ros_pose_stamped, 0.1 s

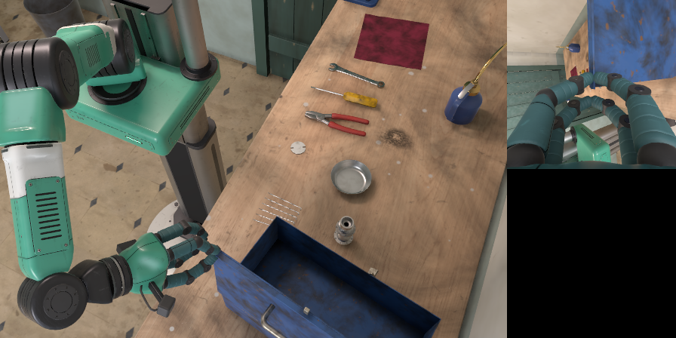R 355 423 1203, -76 43 -49, 51 -9 -86, 0, tips 18 -4 145, 18 9 146, -18 4 146, -18 -5 145. Camera 580 671 1941, -45 -28 -85, -45 89 -6
pose: {position: {x: 0.3547, y: 0.4234, z: 1.2035}, orientation: {x: -0.705, y: -0.499, z: 0.216, w: 0.456}}
gripper: {position: 0.0000}
thumb: {thumb_x: 0.0184, thumb_y: -0.0038, thumb_z: 0.1454}
index: {index_x: 0.0184, index_y: 0.0093, index_z: 0.1462}
middle: {middle_x: -0.0184, middle_y: 0.0041, middle_z: 0.1458}
ring: {ring_x: -0.0184, ring_y: -0.0053, ring_z: 0.1452}

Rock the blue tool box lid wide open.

pose: {position: {x: 0.3835, y: 0.4192, z: 1.2004}, orientation: {x: -0.686, y: -0.462, z: 0.248, w: 0.505}}
thumb: {thumb_x: 0.0184, thumb_y: 0.0202, thumb_z: 0.1303}
index: {index_x: 0.0184, index_y: -0.0265, index_z: 0.1223}
middle: {middle_x: -0.0184, middle_y: -0.0303, middle_z: 0.1211}
ring: {ring_x: -0.0184, ring_y: 0.0275, ring_z: 0.1224}
